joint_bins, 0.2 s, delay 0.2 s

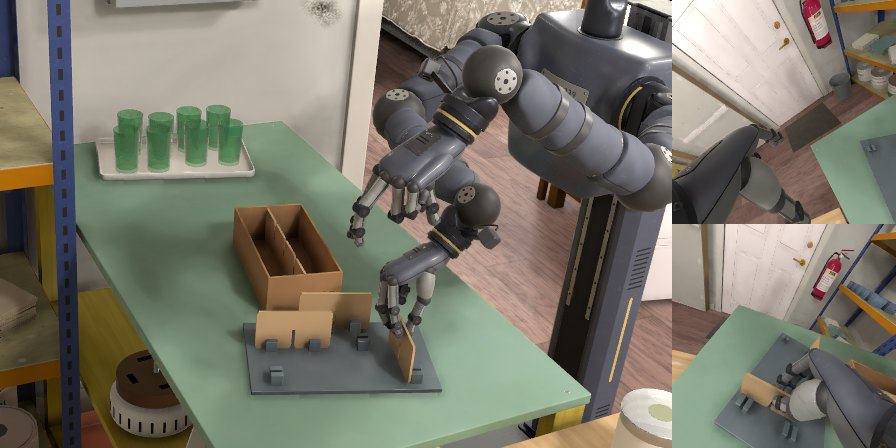R joints 76 -14 -92 69 34 -84 110, 562 204 876, 15 21 -97, 95 -30 8, 2, tips 15 37 125, 24 54 126, 7 53 126, -10 40 65, -22 39 59. L joints 96 37 -58 56 64 -86 13, 707 344 1155, 0 0 -100, -100 0 0, 96, tips 15 12 123, 23 -106 124, 6 -106 125, -10 -40 67, -22 -39 60. Torso joints 652. Base. Camera 1432 1296 1771, -49 -74 -46, -85 51 9

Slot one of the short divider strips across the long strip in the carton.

140 135 139 139 137 121 118 0 129 134 125 127 124 127 128 124 127 128 128 126 129 128 126 128 128 128 128 128 128 128 255 128 128 128 128 128 128 128 128 128 128 128 128 128 128 128 128 128 128 128
